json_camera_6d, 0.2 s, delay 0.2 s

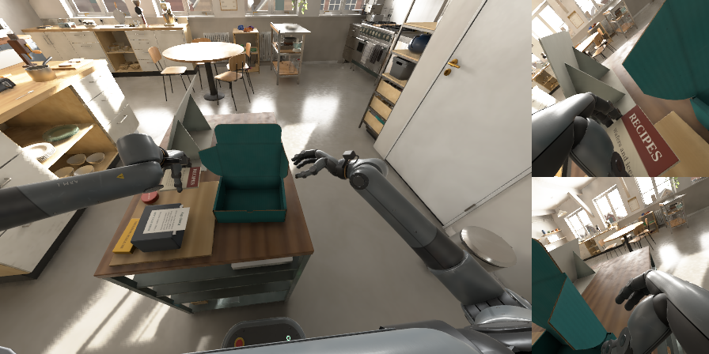R 112 -33 618, -88 34 33, -1 -72 70, 56, tips 16 10 124, 27 83 125, 6 84 124, -16 83 121. L -291 -5 628, 0 68 73, 10 73 -68, 91, tips 16 14 121, 28 -93 126, 6 -93 125, -17 -92 121. Base. Camera 1412, 0 -69 -72
{"right": {"position": [0.112, -0.033, 0.618], "rotation": [-0.473, -0.612, -0.634, -0.010, -0.716, 0.698], "gripper": 0.056, "thumb": [0.016, 0.010, 0.124], "index": [0.027, 0.083, 0.125], "middle": [0.006, 0.084, 0.124], "ring": [-0.016, 0.083, 0.121]}, "left": {"position": [-0.291, -0.005, 0.628], "rotation": [0.995, -0.072, 0.071, 0.101, 0.729, -0.677], "gripper": 0.091, "thumb": [0.016, 0.014, 0.121], "index": [0.028, -0.093, 0.126], "middle": [0.006, -0.093, 0.125], "ring": [-0.017, -0.092, 0.121]}, "base": [0.000, 0.000, 0.000]}

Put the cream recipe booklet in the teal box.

{"right": {"position": [0.112, -0.033, 0.618], "rotation": [-0.473, -0.611, -0.634, -0.010, -0.716, 0.698], "gripper": 0.056, "thumb": [0.016, 0.010, 0.123], "index": [0.026, 0.083, 0.125], "middle": [0.006, 0.084, 0.124], "ring": [-0.016, 0.083, 0.121]}, "left": {"position": [-0.290, -0.002, 0.587], "rotation": [0.996, 0.061, -0.064, -0.088, 0.725, -0.683], "gripper": 0.076, "thumb": [0.015, 0.008, 0.122], "index": [0.028, -0.089, 0.126], "middle": [0.006, -0.086, 0.125], "ring": [-0.017, -0.090, 0.121]}, "base": [0.000, 0.000, 0.000]}
